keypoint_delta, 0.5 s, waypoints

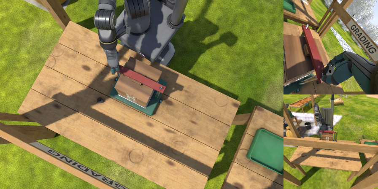R -95 909 261, 1 100 1, 5 1 -100, 27, tips 13 18 105, 18 57 106, 4 58 105. Base. Camera 1276, 1 99 15, 100 -1 0

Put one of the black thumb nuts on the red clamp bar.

R500513500500501485498501515t500509499i500494498m500496499 B500500500
